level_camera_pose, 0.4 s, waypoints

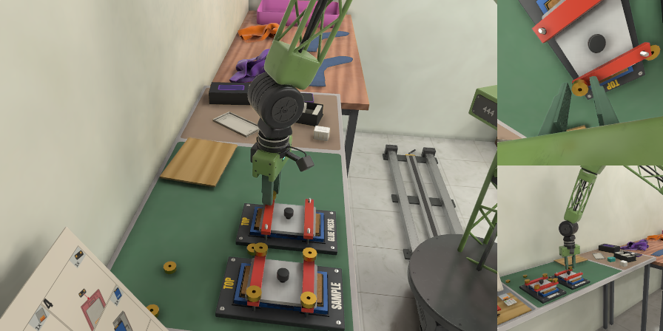R 53 605 748, 0 100 0, -40 0 -92, 33. Base. Camera 1470, 0 57 82, 100 0 0
R513651437500600500460500408033 B500500500

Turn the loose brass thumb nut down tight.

R513651437500600500461500408022
